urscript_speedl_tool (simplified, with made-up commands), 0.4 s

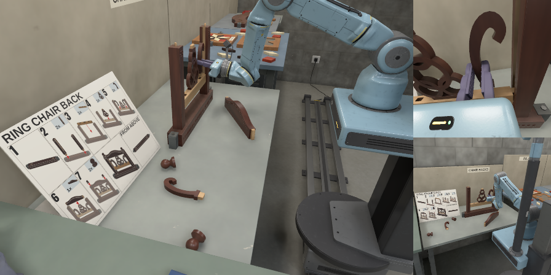R -16 357 1157, -95 -18 26, 27 0 96, 13. Base. Camera 573, 1 53 85, 100 -1 0

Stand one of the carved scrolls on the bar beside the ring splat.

speedl(in_tool([-0.005, -0.002, -0.001, 0.00, 0.00, 0.00]), a=5)
rq_move(255)
set_base([0.000, 0.000, 0.000])
